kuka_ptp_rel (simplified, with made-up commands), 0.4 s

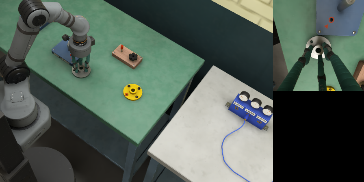R joints -51 71 20 120 -12 48 12, 446 17 27, -1 1 -100, 71 71 0, 38. Torso joints 691. Base. Camera -292 -707 1401, 49 26 -83, 59 -80 9

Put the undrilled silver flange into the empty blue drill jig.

PTP_REL {A1 0.15, A2 -0.06, A3 0.07, A4 -0.08, A5 0.13, A6 0.19, A7 -0.25}
GRIP(1.2)
